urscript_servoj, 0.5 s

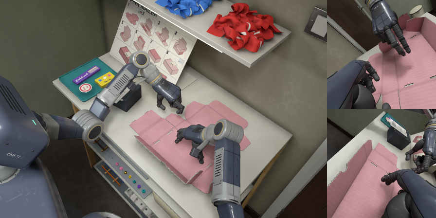R joints 33 74 -75 74 98 -75 -50, 530 -80 59, 0 -2 -100, 7 100 -2, 96, tips 15 -12 123, 23 106 124, 6 106 125, -10 40 66, -22 39 60. L joints 3 54 0 61 48 -97 -65, 604 86 70, 6 -20 -98, -25 94 -21, 31, tips 16 -15 111, 15 -79 111, 6 -43 74, -10 -40 66, -21 -40 59. Torso joints 461. Base. Camera 47 -382 925, 48 44 -76, 71 -70 4
servoj([0.5768, 1.2995, -1.3159, 1.2895, 1.7046, -1.3142, -0.8730]) # right
rq_move(0) # right
set_thumb([0.015, -0.012, 0.123]) # right
set_index([0.023, 0.106, 0.124]) # right
set_middle([0.006, 0.106, 0.125]) # right
set_ring([-0.010, 0.040, 0.066]) # right
set_little([-0.022, 0.039, 0.060]) # right
servoj([0.0549, 0.9380, 0.0073, 1.0570, 0.8404, -1.6983, -1.1323]) # left
rq_move(172) # left
set_thumb([0.016, -0.015, 0.111]) # left
set_index([0.015, -0.079, 0.111]) # left
set_middle([0.006, -0.043, 0.074]) # left
set_ring([-0.010, -0.040, 0.066]) # left
set_little([-0.021, -0.040, 0.059]) # left
set_torso([0.461])
set_base([0.000, 0.000, 0.0000])

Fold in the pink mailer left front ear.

servoj([0.5825, 1.2287, -1.3540, 1.2923, 1.6507, -1.2537, -0.8858]) # right
set_little([-0.021, 0.039, 0.060]) # right
servoj([0.0430, 0.5347, 0.1195, 1.7155, 0.9797, -1.7860, -0.9187]) # left
rq_move(226) # left
set_thumb([0.017, -0.030, 0.105]) # left
set_index([0.018, -0.064, 0.105]) # left
set_middle([0.006, -0.043, 0.070]) # left
set_ring([-0.010, -0.040, 0.062]) # left
set_little([-0.021, -0.040, 0.056]) # left
set_base([0.000, 0.000, 0.0005])
